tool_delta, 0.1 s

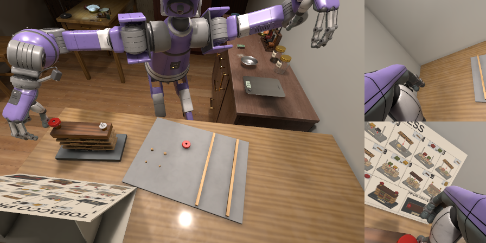R -437 460 341, 0 100 0, -37 0 -93, 32, tips 14 29 123, 24 76 125, 6 76 125, -10 41 66. L 381 223 554, 0 100 0, -29 0 96, 96, tips 15 12 123, 21 -106 124, 4 -106 125, -13 -107 122. Base. Camera 1438, 3 76 64, 100 -4 0

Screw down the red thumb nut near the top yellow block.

R506484501500500493513t496486502i500500500m500500500r500500500 L500500500 B500500500
